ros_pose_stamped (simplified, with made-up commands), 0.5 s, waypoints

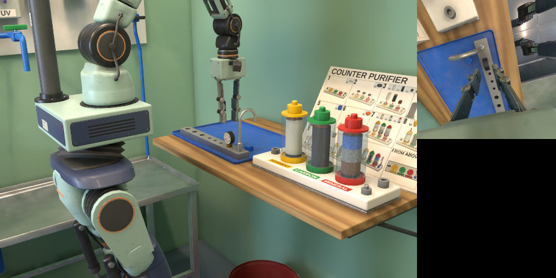R 433 32 129, -1 0 -100, -100 4 1, 32. Base. Camera -385 -1095 479, 52 80 -29, 83 -56 -3
pose: {position: {x: 0.4330, y: 0.0323, z: 0.1292}, orientation: {x: 0.694, y: -0.720, z: -0.001, w: 0.002}}
gripper: {position: 0.0325}
base: {forward: 0.0000, left: 0.0000, turn_left: 0.000}

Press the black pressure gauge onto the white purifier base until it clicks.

pose: {position: {x: 0.4330, y: 0.0325, z: 0.0662}, orientation: {x: 0.695, y: -0.719, z: -0.001, w: 0.002}}
